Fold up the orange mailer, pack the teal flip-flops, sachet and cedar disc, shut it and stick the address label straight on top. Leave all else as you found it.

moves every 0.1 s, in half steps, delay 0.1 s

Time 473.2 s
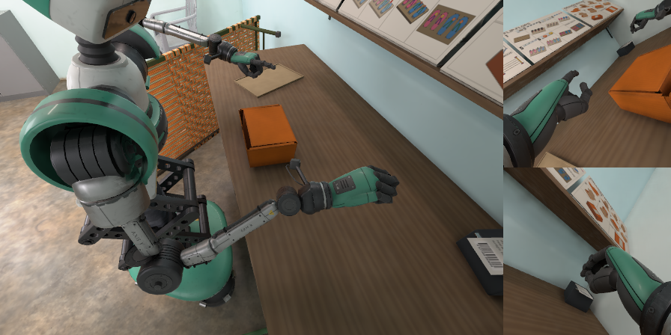C548 R570606324586550502550414501000t515557615i523550620m505544614r490540566l479540559e442633296 L503608461550583474427556539000t538417586i527357597m505459564r490462558l479463555e384560498

Re516462431
Re517456430
Re514464448
R500500500
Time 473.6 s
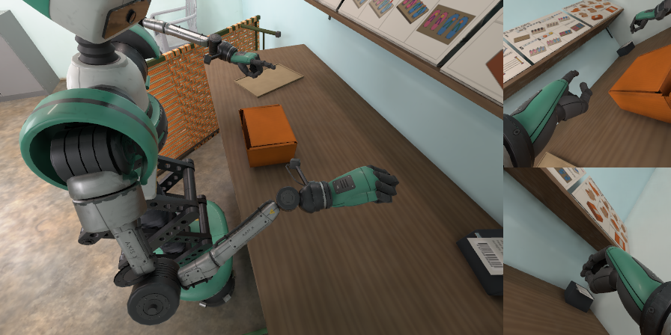C548 R570606324587550502550413502000t515557615i523550620m505544614r490540566l479540559e445626282 L503608461550583474427556539000t538417586i527357597m505459564r490462558l479463555e384560498

hold
hold
hold
hold
R517512475501500499500t500473510i502514505m501518509
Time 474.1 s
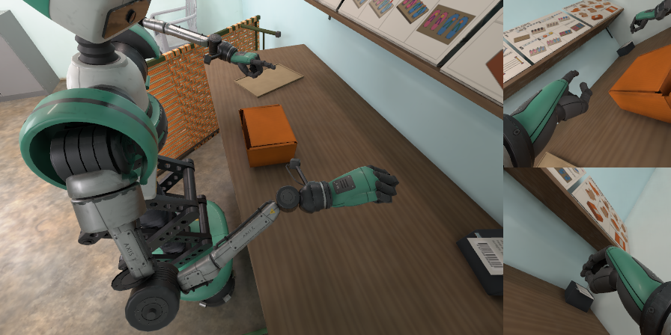C548 R570606324586550502550414501000t515557615i523550620m505544614r490540566l479540559e446624279 L503608461550583474427556539000t538417586i527357597m505459564r490462558l479463555e384560498

R534524450500502497500t500467510i503520505m501523510e503502503
R544530440500504497500t500462510i501522505m501530511e505504507
R544530440t501461510i502529505m501536511
R544530442500502497500t499451510i502530506m501539511
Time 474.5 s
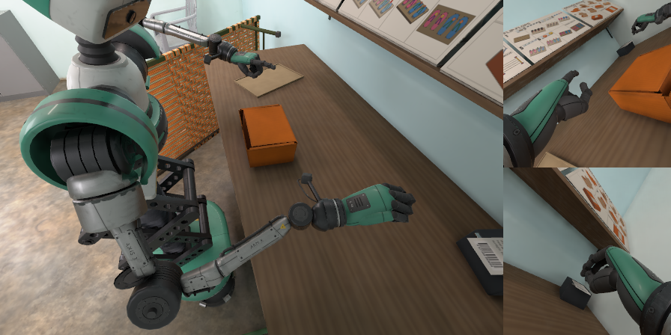C548 R578611313587549501549413500000t515556615i523552620m505546614r490540566l479540559e447624280 L503608461550583474427556539000t538417586i527357597m505459564r490462558l479463555e384560498

R546526442500504497500t499452510i501534504m501537511
R549526445500504497500t499471500i499521500m501522501
R551526446500504497500i499514499m500514500
R553522453
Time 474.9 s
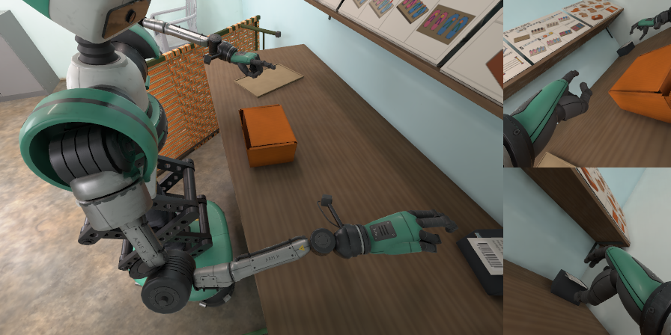C548 R588618301588547499547412499073t515503625i524592626m506591626r490540566l479540559e451627286 L503608461550583474427556539000t538417586i527357597m505459564r490462558l479463555e384560498

R551516465499504499500
R533508481
hold
hold
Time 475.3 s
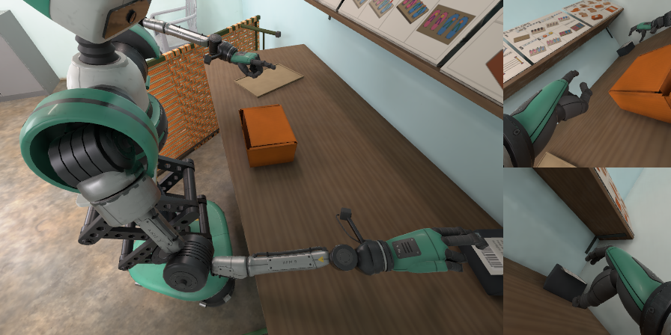C548 R597621295588547497547412499084t515497624i524596625m506596625r490540566l479540559e459628296 L504608461549583474427556539000t538417586i527357597m505459564r490462558l479463555e384560498

hold
R518506495t500504500i500496500m500497500
R539514492t500509500i500491500m500492500
R548518495t500513500i500487500m500488500
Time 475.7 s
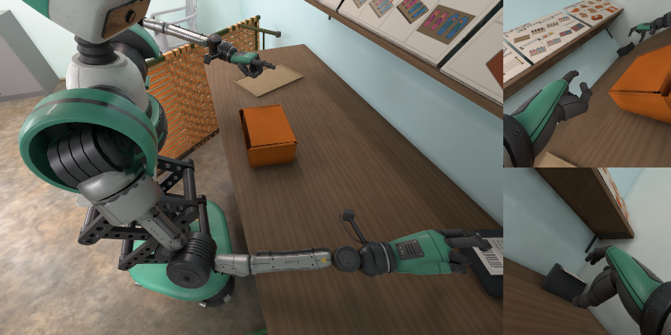C548 R599622294588547497547411499079t515500624i524593625m506594625r490540566l479540559e461628297 L503608461550583474427556539000t538417586i527357597m505459564r490462558l479463555e384560498

R545518495t500513500i500487500m500488500
R538512497t500512500i500488500m500488500
R531506498500502500500t500511500i500488500m500488500
R528504498t500510500i500495500m500489500
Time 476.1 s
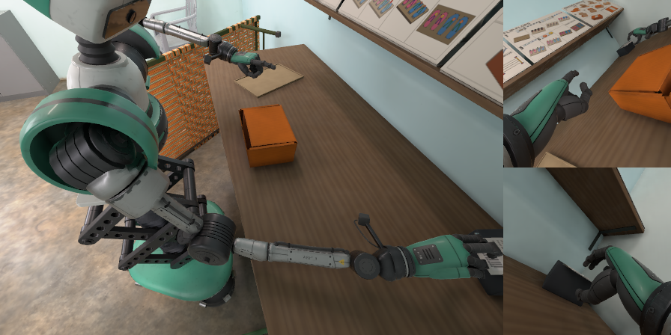C548 R608625294589546498546411499048t515515624i524577625m506579625r490540566l479540559e472624307 L504608461550583474427556539000t538417586i527357597m505459564r490462558l479463555e384560498

R525502499t500508500i500495500m500495500
R524502497t500502500i500497500m500497500
R524500497t500499500i500499500
Rt501506499i500497500m500495499r500500499
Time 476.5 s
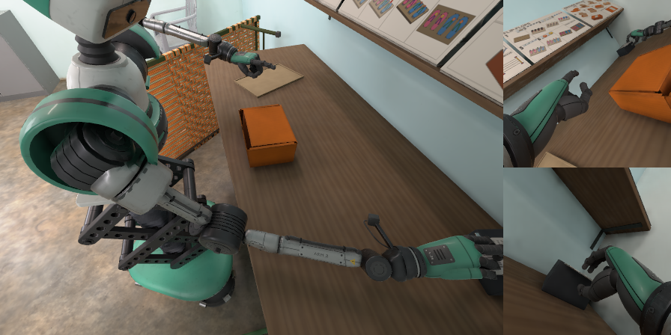C548 R614626293589546497546411499033t515523624i524570625m506571625r490540566l479540559e479620311 L503608461549583474427556539000t538417586i527357597m505459564r490462558l479463555e384560498

Rt500502500i500499500m500499500r500500499
R499500499t500505499i500497499m500497499
Rt500498500i500501500m500502500r500500501
Rt500501500i500498500m500498500
Rt500502501i500497501m500496501
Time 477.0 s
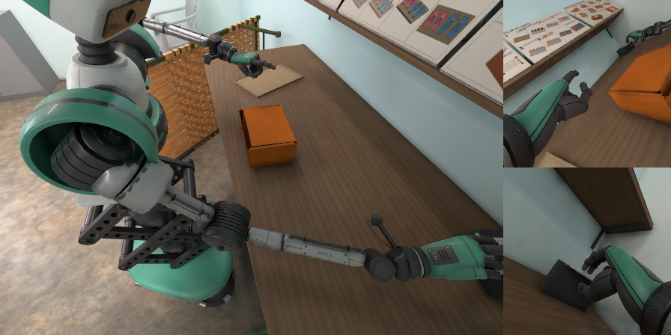C548 R615626293588546497546411499028t515526624i524568625m506568625r490540566l479540559e481618312 L503608461550583474427556539000t538417586i527357597m505459564r490462558l479463555e384560498

Ri500496500
Rt500504500i500495500m500495500
Rt500505500i500495500m500495500r500500499
R500500500t500505500i500495500m500495500
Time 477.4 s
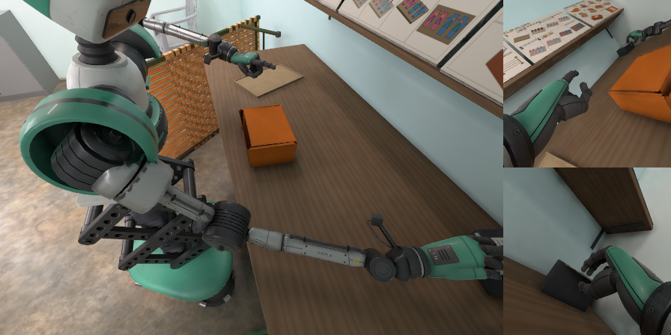C548 R615626293588546497546411499019t515529624i524563625m506562625r490540567l479540559e481618312 L503608461550583474427556539000t538417586i527357597m505459564r490462558l479463555e384560498

Rt500504500i500495500m500495500
Rt500505500i500495500m500499500
Rt500505500i500494500
Rt500505500i500500499
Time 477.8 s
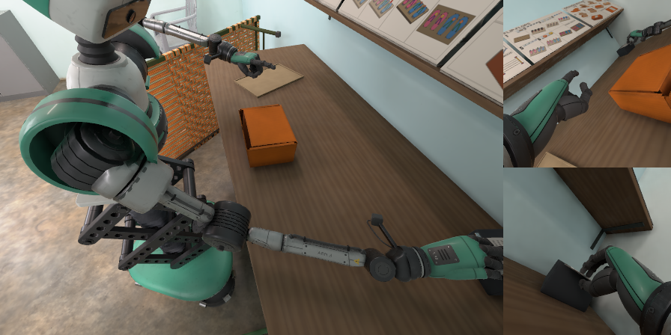C548 R615625293589546497546411499009t515535625i524558626m506559626r490540566l479540559e481618312 L503608461550583474427556539000t538417586i527357597m505459564r490462558l479463555e384560498

Rt500505500
Rt500505500i499501499
Rt500501500i499498500m500498500
Rt500505497i499495499m500495498r500500499l500500499
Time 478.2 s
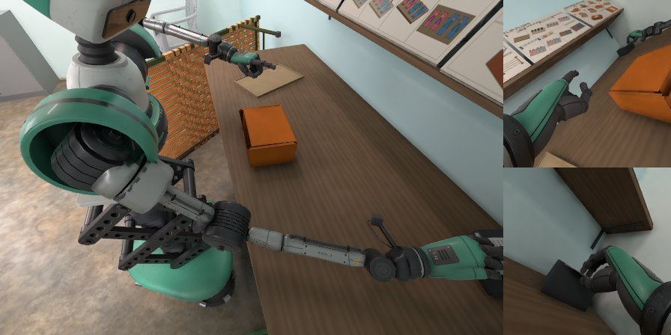C548 R615626293589546497546411499004t516541625i524560625m506560626r490540566l479540559e481618312 L503608461549583474427556539000t538417586i527357597m505459564r490462558l479463555e384560498

Rr500500498
Rt500506498i499494499m500495498l500500498
Rt500506498m500494498r500501498
Rt500508498i499494498
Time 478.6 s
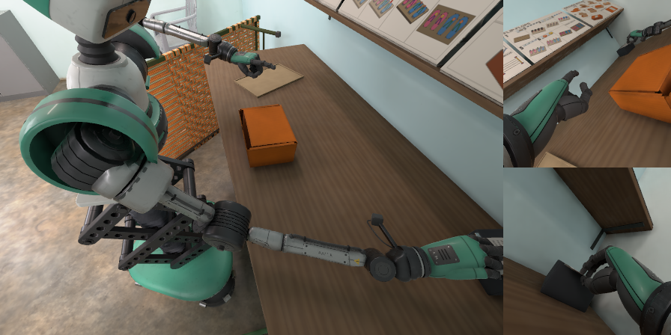C548 R615625293589546497546411499000t516542623i523558626m506558625r490540564l479540558e481618312 L503608461550583474427556539000t538417586i527357597m505459564r490462558l479463555e384560498

Rt501508497i499493497m500494497r500501498l500500499
R500500500t501509497m499493497
R500490500t501510496i499492497l500500499
R499476501t501511496m499492496r500500499
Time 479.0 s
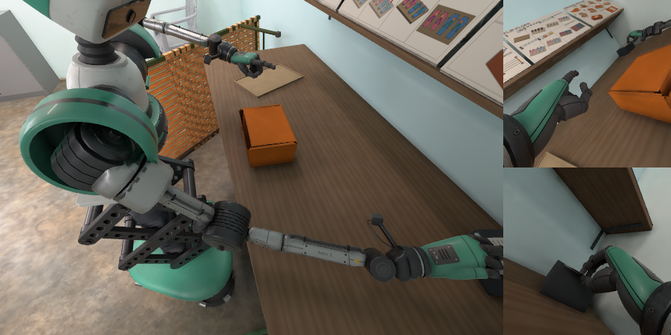C548 R615625293589546497546411499000t516544623i524557625m506557625r490541562l478540556e481618312 L503608461549583474427556539000t538417586i527357597m505459564r490462558l479463555e384560498

R499468501t501511496
R496462502t501512495i498492497m500493497l501500499
R497456500t502513495r500500499
R499452501t502514494i498491497m500493497
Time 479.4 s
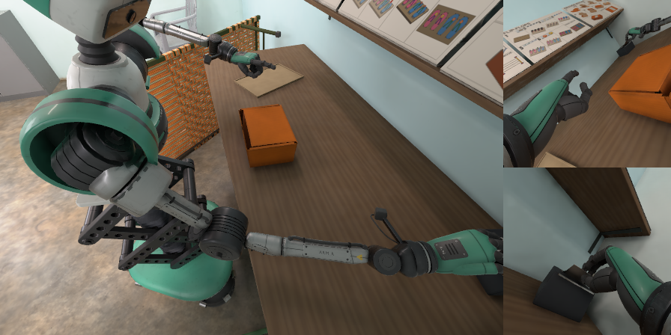C548 R615618293588547497547412499000t515545623i524556625m506555625r490541561l479540556e479618308 L503608461550583474427556539000t538417586i527357597m505459564r490462558l479463555e384560498

R500448503500498500500t502515494
R499446504t502516493i498490496m500492496r500501499l500501499
R493444505t502517493i498490496m499491496e493468421
R486442504t502518491i498489495m499490495e491458417
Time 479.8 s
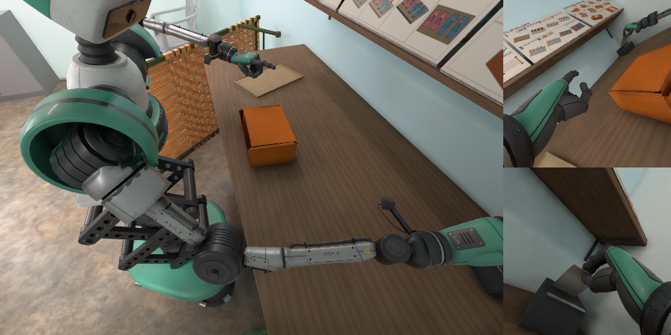C548 R615607293588547497547412499000t516545623i523555625m507555625r490541560l479540555e478615296 L504608461549583474427556539000t538417586i527357597m505459564r490462558l479463555e384560498

R485442502e492452423
R486444501t503520490i497488495m499489494r499500499l500500499
R490468502501498501500
R497486500t503522489i497487495
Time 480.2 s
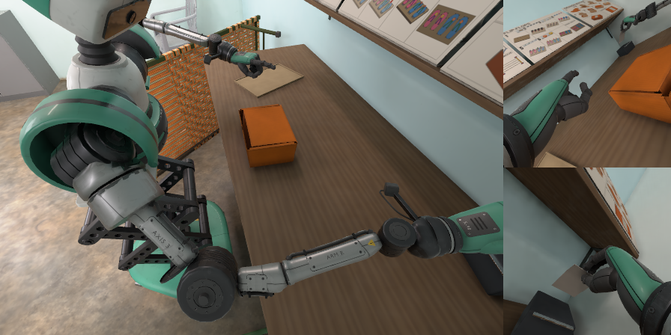C548 R612595293588547497546411499000t515545623i523555625m505555625r490542560l479541554e476606280 L503608461550583474427556539000t538417586i527357597m505459564r490462558l479463555e384560498

R500496500
Rt504524488i498486494m500488494r500501499
B499500500
Rt504526487i497485493m500487493l500500499 B490500500
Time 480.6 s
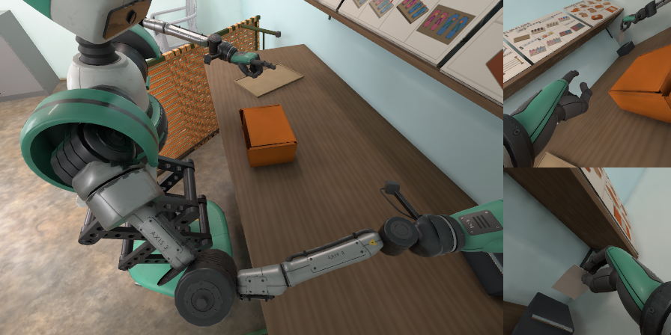C548 R612595293588547497547412499000t515545623i523555625m505555624r490542559l478541553e476604278 L503608461549583474427556539000t538417586i527357597m505459564r490462558l479463555e384560498

B475500500
Rt505527485i497484492m501486492r500500499 B462500500
Rt505528484i497483492 B456500500
Rt505529484i496483492m502485492r500500499l501501499 B458500500
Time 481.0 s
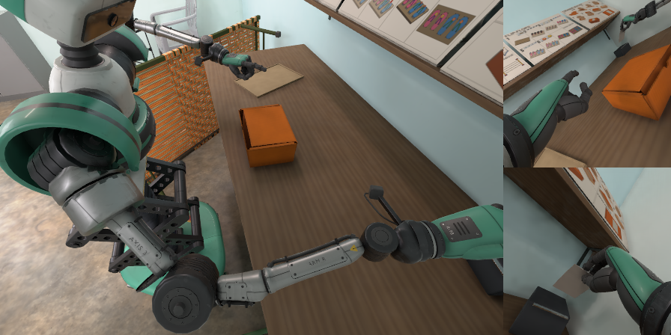C548 R601595291588547497547412499000t515545623i524555625m503555624r490542558l478541553e467604276 L492608458549583474427556539000t538417586i527357597m505459564r490462558l479463555e375560496

Rt505530483i496482492 B470500500
Rt505530483i499480491 B487500500
Rt504532481r500501499
hold
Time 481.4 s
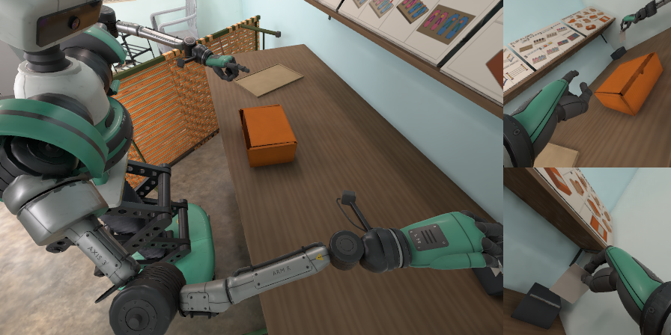C548 R589594288589546497546411498000t517545623i522554625m509554625r490542557l479542552e454604273 L481608455550583474427556539000t538417586i527357597m505459564r490462558l479463555e362560493

Rt502534479i496481490m496484490l500500499
hold
hold
hold
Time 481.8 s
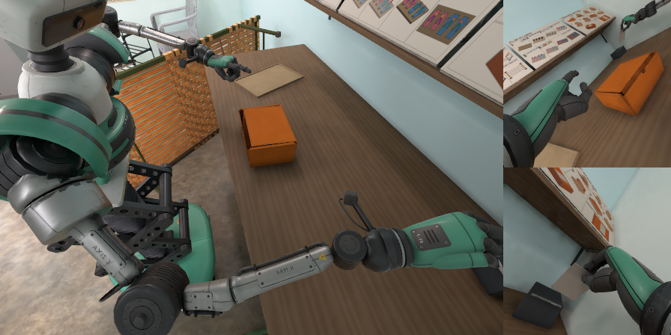C548 R590594288588547497547412499000t515546623i521555625m504554624r490543557l478542551e455604273 L481608455550583474427556539000t538417586i527357597m505459564r490462558l479463555e362560493

Rt505532480i499479489r500500499
hold
hold
hold
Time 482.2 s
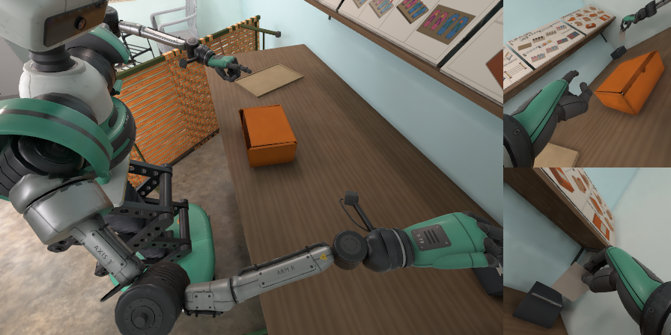C548 R591595288588547497547412499000t516546622i522555625m504554624r490543556l478542551e455604273 L482608456549583474427556539000t538417586i527357597m505459564r490462558l479463555e362560493

Lt502506507i499504505m500501504
Rt503532481 Lt503529529i499513513m500500523r500500501
Lt495559538i498527522m500474552r500499503l500499501
Lt480581528i498527520m501441554r500498506l500499503
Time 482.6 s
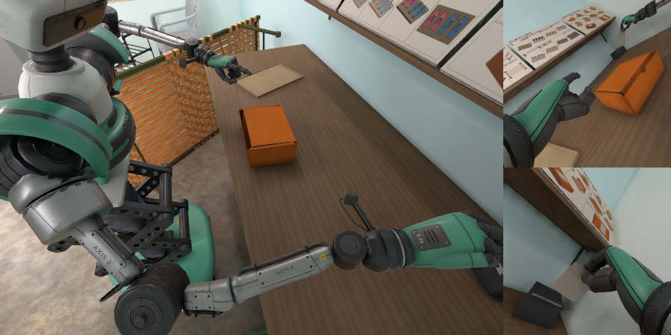C548 R590595288588547497547412499000t516546622i522555625m504554624r490543556l478542551e455604273 L482608456549583474427556539004t541433606i526366606m505462580r490462559l479463555e362560493

Lt479561511
Lt483536499i499510505m501465508
Rt502532480m501485491 Lt491517496i499507503m500483500l500500501
Lm500490499r500499501l501500501
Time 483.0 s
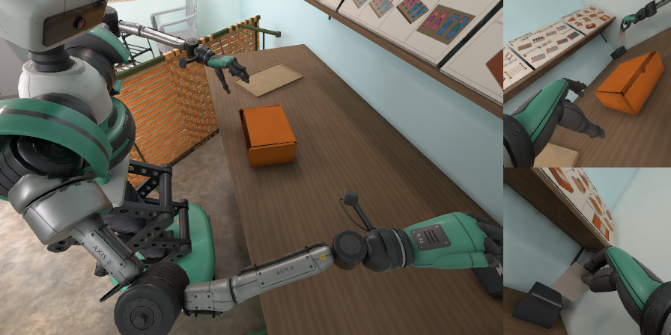C548 R590594288588547497547412499000t516546623i522555625m504554624r490543556l478542551e455604273 L482608456549583474427556539094t519505625i524391623m506402626r490461564l478462558e362560493

hold
Lr500499501l501499501
Rt501532481 Lm500499500l500499501
hold
hold
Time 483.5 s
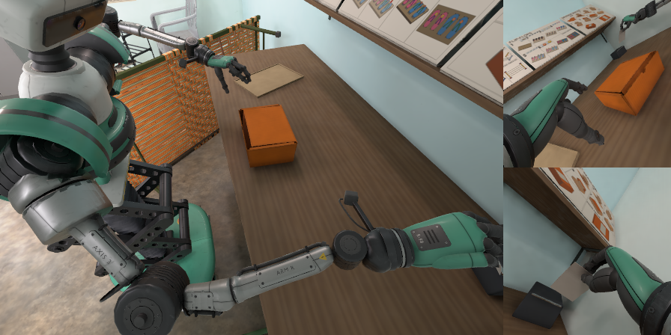C548 R590594288588547497547412499000t516546623i522555625m507554624r490543556l478542551e455604273 L482608456549583474427556539096t516512623i523394624m506394625r490459566l479461559e362560493

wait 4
R472498531 Lt499491501i500504501m500505500
R444494562500498500500 Lt499485501i500509501m500510500
R430496575 Lt500484501i500512501m500513500
R430494572500498500500t500531481e469506478 Lt500487500i500512500m500513500
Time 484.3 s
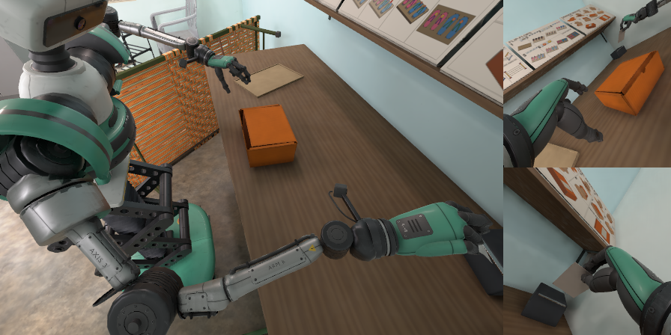C548 R585594295588547498547412499000t516546623i522555625m507554624r490543556l478542551e451605270 L482608456549583474427556539090t515503624i523399625m506399625r490459566l479461559e362560493

R432496573e474504482 Lt500486500i500511500m500513500
R433498572500496500500 Lt500486500i500511500m500512500
R432500573 Lt500486500i501511500m500512500
R432498573500496500500 Lt500489500i500511500m500512500
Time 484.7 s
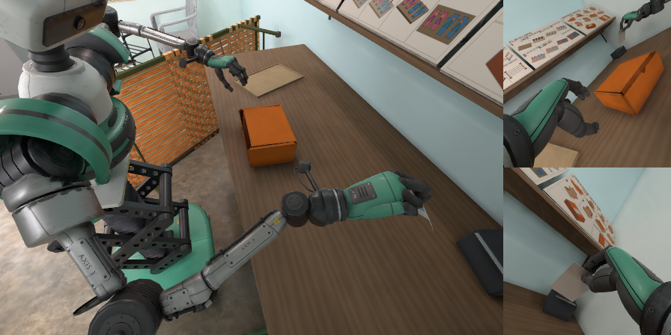C548 R570593311589547499547411499000t516546623i522555625m507554624r490543556l478542551e445607267 L482608456549583474427556539056t515486624i523415626m506416625r490459566l479461559e362560493

R432496573500496500500e486512501 Lt500491500i500512500m500512500
R433498572500496500500e490512505 L501498499t500492500i500513500m500512500
R433498572500496500500e493516510 L516492488503506503500t500491500i500513500m500512500
R435500573499496501500 L531484477505514507500t500491500i500513500m500512500
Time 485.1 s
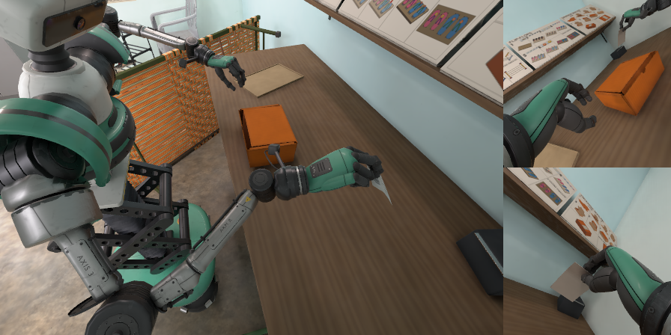C548 R556592327589546502546411501000t516546623i522555625m507554624r490543556l478542551e441610267 L482608456550583474427556539028t515473624i524430626m506431625r490459566l479461559e363560493

R435498573500496500500 L540484474506516508500t501492498i499505499m500504499l500500499
R436498571500496500500 L542486474506514508500t500501500i500503499m500501500l501500500
R435498573501496501500e499526531 L542488474506514508500t500500499i500502500m500501500l500500501
R435498573500496500500e502526537 L541490472507516507500t501486495i499510497m500509497r500500498l500500499
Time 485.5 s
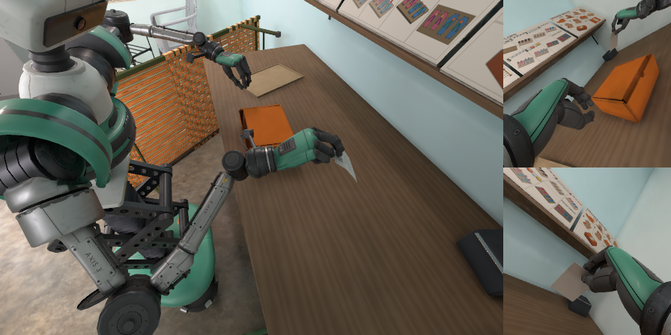C548 R541592343588547504547412502000t516546623i522555625m507554624r490543556l478542551e440616273 L489606450542587472429550549009t515464623i523440625m506440625r490459566l479461559e373566495

R437498573500496500500e501528541 L542492471507516507500t500500501i500501500m500501500r500501500l500500501
R437500573500496500500t499531482m498485492e500530548 L542492471508516510500t500498500i500502500m500501500l501500500
R439500574500496500500e499530552 L542492471508516510500t501488496i499507498m499506498r500500499l500500498
R439502574500496500500e499530558 L542494471507516507500t500501500i500499500m500500501r500500501l500500499
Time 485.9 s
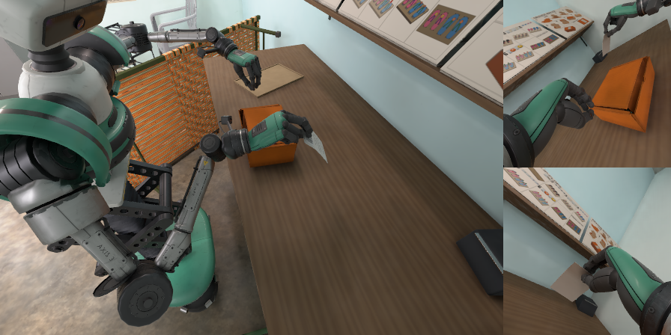C548 R527592359588547507546412504000t516546623i522555625m508554624r490543556l478542551e441622282 L498604444533590473432543560003t515461623i523444625m506443624r490460565l479461560e388576495

R439500574501496501500e499528561 L542494471507516507500t499506502i501496501l500500501
R440500575501496501500 L542494471506516508500m501496502
R443500578500496500500t499531481i497480490m495484490 L540498471507514507500
R443502578500496500500 L534502474507512507500m500499500
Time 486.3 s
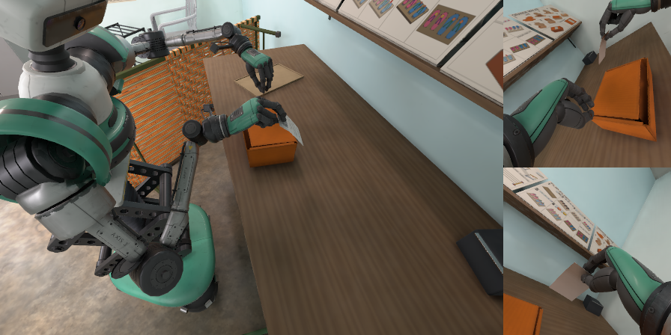C548 R514592376588547509547412504000t516546623i522555625m509554625r490543556l478542551e440629295 L507603438524594474438535570004t515463624i524443625m506444625r490460566l479461560e404581491

R445502579500496500500e497514570 L521502486504508504500
R449500581500496500500e498508571 L507500495
R456500582e497504572
R466502574e496500567
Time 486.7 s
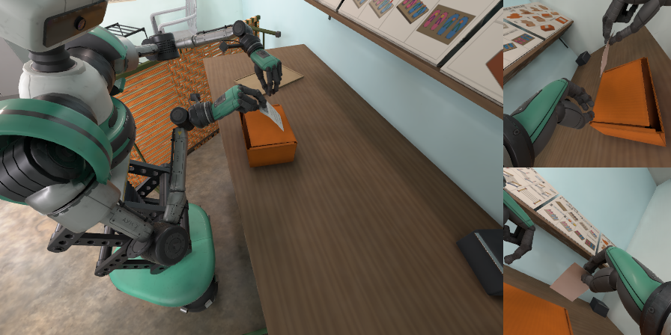C548 R502593394588547511546412506000t516546623i522555625m509554624r490543556l478542551e439632311 L512604435519595476442531575006t515464624i524443625m506443625r490460566l479461560e413582487

R481502545500498500500e496500540
R495500514e499500513
R500500500
hold
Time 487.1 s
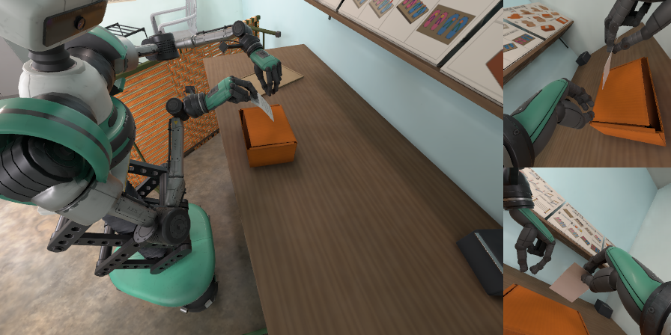C548 R498593404588547512546411506000t516546623i522555625m509554624r490543556l478542551e438632321 L512604435519595476441531575006t515464624i524443625m506443625r490460566l479461560e412582487

hold
hold
R516506509493496499500
R531514517486492498500
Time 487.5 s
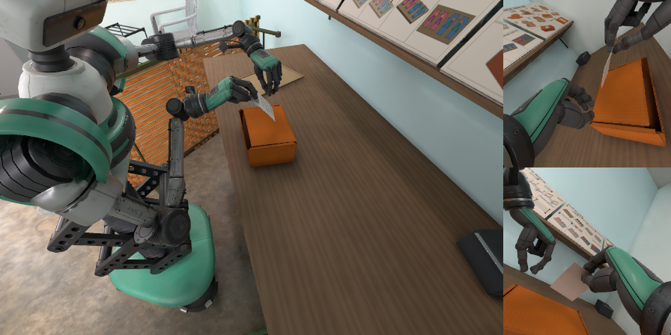C548 R498593404588547512546411506000t516546623i522555625m509554624r490543556l478542551e439632320 L512604435519595476441531575006t515464624i524443625m506443625r490460566l479461560e412582487

R535520515487494499500
R532524512493496499500
R527526508
R520524505m496483490
